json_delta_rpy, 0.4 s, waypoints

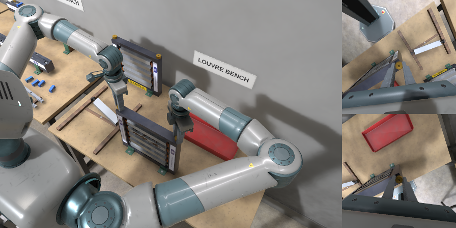R 488 -194 1063, 0 0 -100, -59 -80 0, 24. L 489 102 1064, 0 0 -100, 43 90 0, 24. Base. Camera 0 -437 1902, 54 31 -79, 53 -84 3

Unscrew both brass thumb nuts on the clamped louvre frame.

{"right": {"position": {"x": 1.1, "y": -0.3, "z": 0.1}, "rotation": {"roll": -0.6, "pitch": 0.1, "yaw": 60.4}, "grip": 0.00}, "left": {"position": {"x": -0.8, "y": 0.1, "z": 0.0}, "rotation": {"roll": 0.1, "pitch": 0.0, "yaw": 60.1}, "grip": 0.00}, "base": {"forward": 0.0, "left": -0.1, "turn_left": 0.0}}
